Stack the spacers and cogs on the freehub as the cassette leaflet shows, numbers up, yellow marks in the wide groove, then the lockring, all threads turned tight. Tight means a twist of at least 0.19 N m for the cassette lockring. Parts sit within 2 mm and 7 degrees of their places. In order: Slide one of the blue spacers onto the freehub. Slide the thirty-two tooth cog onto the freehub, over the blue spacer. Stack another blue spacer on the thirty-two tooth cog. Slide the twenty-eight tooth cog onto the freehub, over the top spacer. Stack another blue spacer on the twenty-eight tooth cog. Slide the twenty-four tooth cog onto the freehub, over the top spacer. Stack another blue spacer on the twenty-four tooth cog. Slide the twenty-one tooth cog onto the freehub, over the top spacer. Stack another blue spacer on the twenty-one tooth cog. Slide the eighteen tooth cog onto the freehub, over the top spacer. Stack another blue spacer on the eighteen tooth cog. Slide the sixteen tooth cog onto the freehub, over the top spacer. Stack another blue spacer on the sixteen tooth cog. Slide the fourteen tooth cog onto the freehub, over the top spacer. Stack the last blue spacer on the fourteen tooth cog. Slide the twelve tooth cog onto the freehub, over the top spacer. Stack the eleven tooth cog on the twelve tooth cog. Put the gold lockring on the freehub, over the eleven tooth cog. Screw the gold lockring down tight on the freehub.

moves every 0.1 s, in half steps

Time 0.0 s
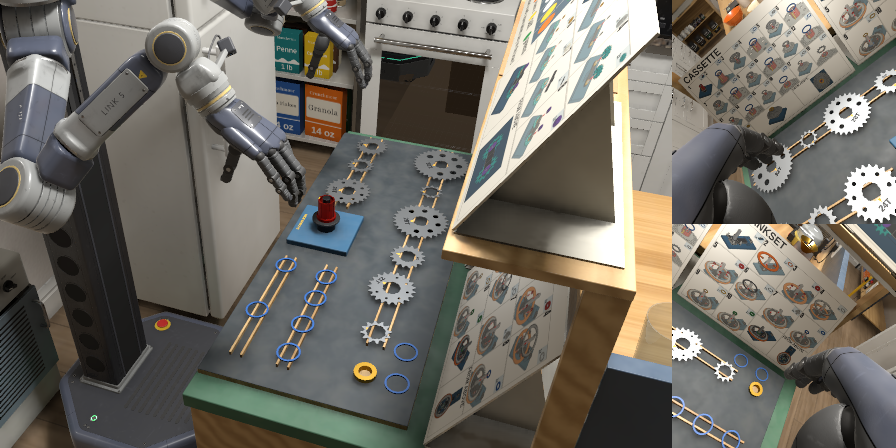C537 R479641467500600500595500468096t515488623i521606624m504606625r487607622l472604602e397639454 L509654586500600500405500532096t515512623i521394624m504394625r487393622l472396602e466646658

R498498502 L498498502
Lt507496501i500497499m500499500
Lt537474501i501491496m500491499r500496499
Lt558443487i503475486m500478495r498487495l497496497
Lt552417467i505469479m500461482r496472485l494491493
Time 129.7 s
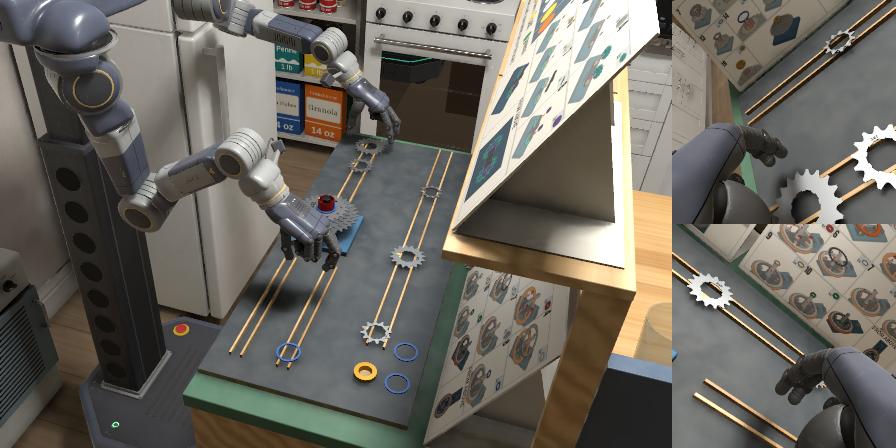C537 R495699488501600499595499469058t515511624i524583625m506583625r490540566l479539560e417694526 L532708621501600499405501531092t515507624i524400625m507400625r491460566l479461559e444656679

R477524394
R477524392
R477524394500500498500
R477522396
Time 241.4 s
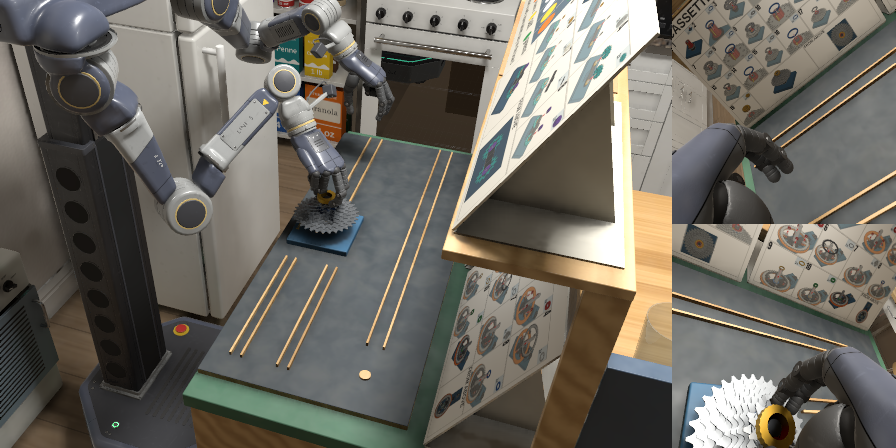C537 R505694536501600500566500425034t513522624i523569625m506571625r490543556l478542551e436688516 L526683604500600500405500531053t515487625i523419626m506419625r490460566l479461559e458669666

R502498502500540500500t508519496e494494580
R500498502500544500500e488488597
R500498502500546500500e492480596
R500498502500548500500e497472590
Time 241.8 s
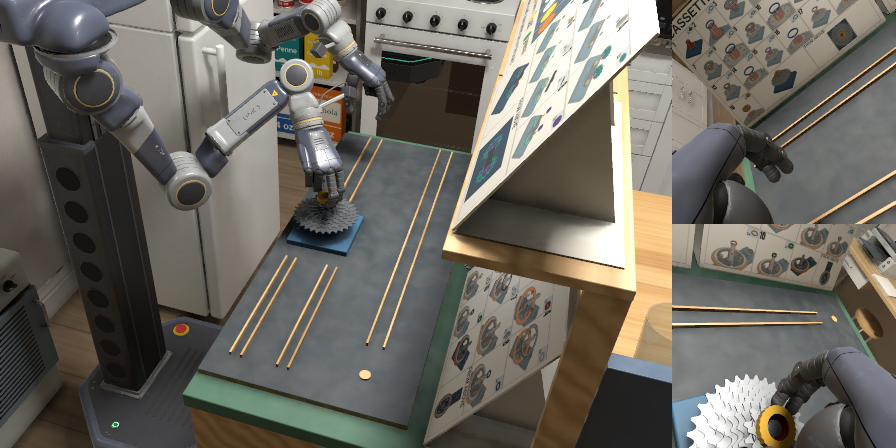C537 R505694536501600500537500407034t513522624i523569625m506571626r490543556l478542551e433686535 L526683604500600500405500531053t515487625i523419626m506419625r490460566l479461559e458669666

R500498502500546502500t507517497i499494499m500491497e502464581
R500500502500532502500t503507499i500497500m500497499e503472557
R500500502500514500500t500499500i500501500m500501500
R500500502500500500500t500498500i500502500m500502500e496494516
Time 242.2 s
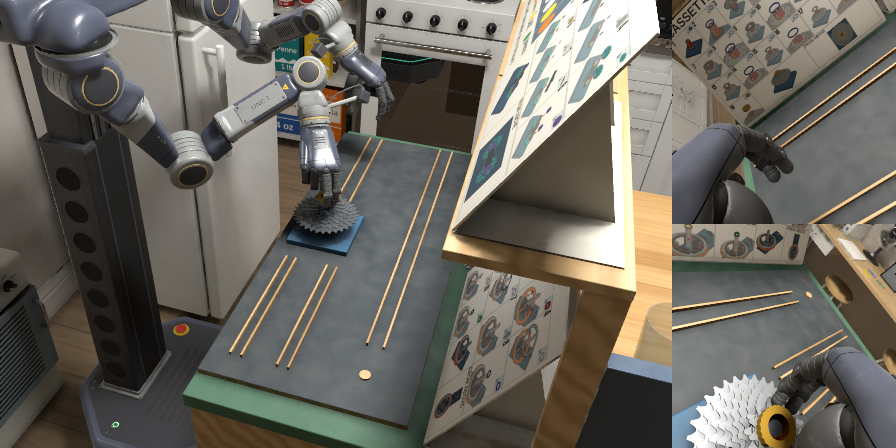C537 R505694536501600500519500402036t513521624i523570625m506572625r490543556l478542551e433682546 L527683604500600500405500531053t515487625i523419626m506419625r490460566l479461559e458669666

R500500502500488500500t501500500i500499500m499500500e488498513
R498500502502456500500t500499500i500501500m500501500e467514502
R496500499502416500500t500496500i500504500m500505500
R494500499500396500500t500495500
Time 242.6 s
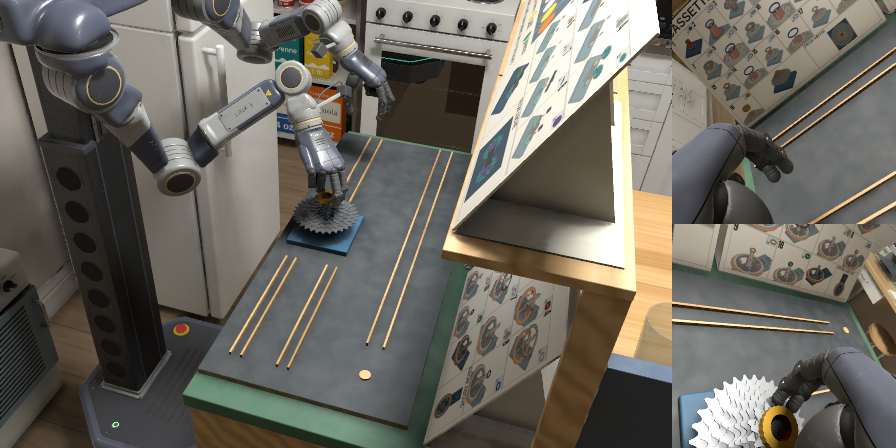C537 R505694537500600501560501420041t513518624i523573625m506575625r490543556l478542551e426685545 L527683604500600500405500531053t515487625i523419626m506419625r490460566l479461559e458669666

R496500499500392500500
R498498498500392500500t501499500i500502500m500501500r500498502l500499502e468526452
R498498498500392498500m500499500r500499504l501498503
R498500500502394498500t501501500r500498507l501498505
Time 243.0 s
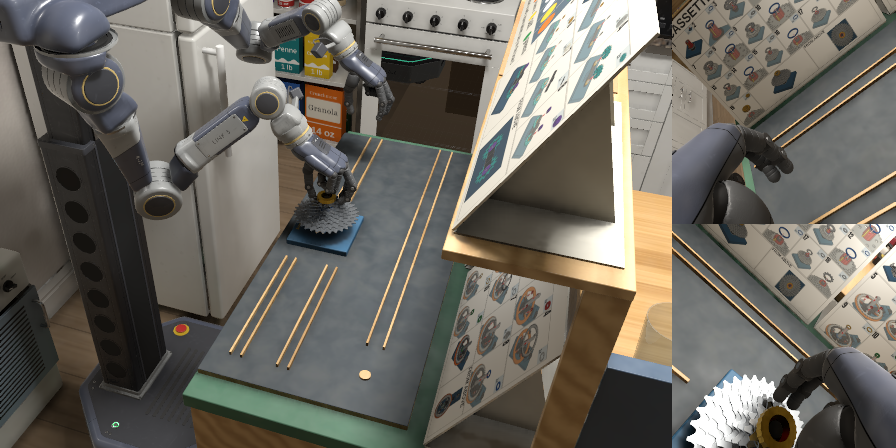C537 R505694537500600500599500489045t514516624i523576625m506577625r490542559l478540553e419691533 L527683604500600500405500531053t515487625i523419626m506419625r490460566l479461559e458669666

R496500499502394500500t501501500l500499503
R496498499502392500500r500500504
R498498498502392500500r500500502l500500502
R500500498502392500500r500500502
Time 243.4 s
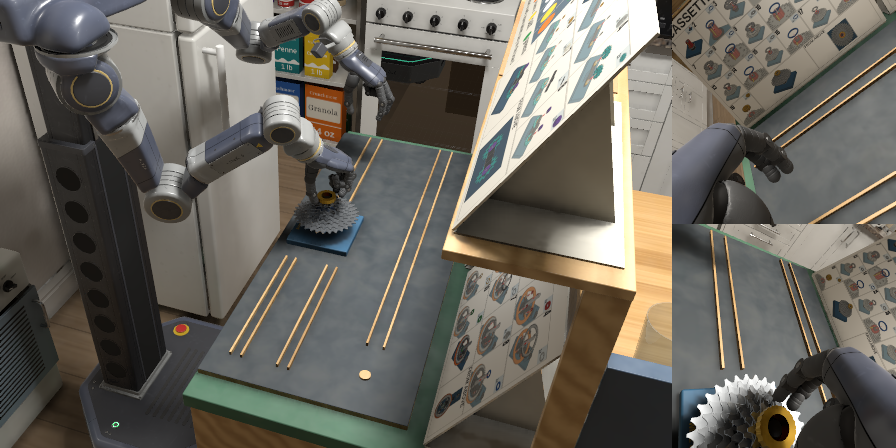C537 R505694536500600499576501565045t515517624i523576625m506576625r490541564l478540557e427690529 L527683604500600500405500531053t515487625i523419626m506419625r490460566l479461559e458669666

R498500500502394500500r500500502
R498498498502414500500r500500502l500500502
R496496498502442500500r500499501
R496496498500458500500r500499501e533486480
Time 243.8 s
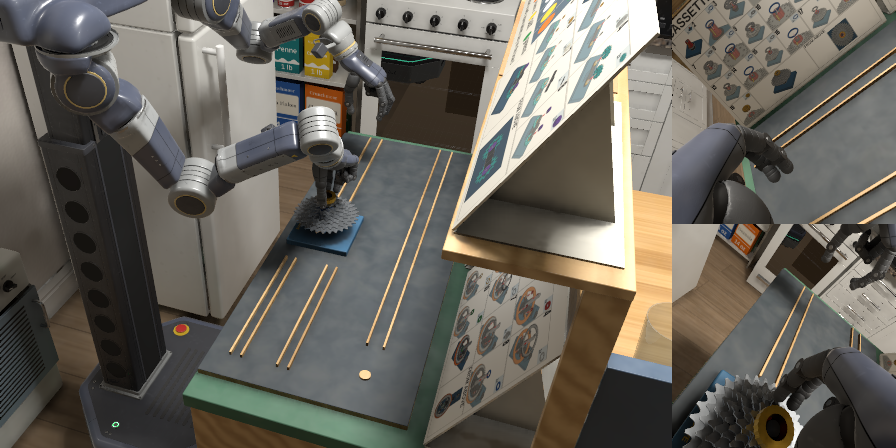C537 R505694537500600500527500596045t515517624i523576625m506576625r490540566l478540559e440685527 L527683604500600500405500531053t515487625i523419626m506419625r490460566l479461559e458669666

R498498500500460500500l501500501e525492447
R498500500500460500500e522494424
R496500498500456500500e525488416
R498500498502448500500e533474414
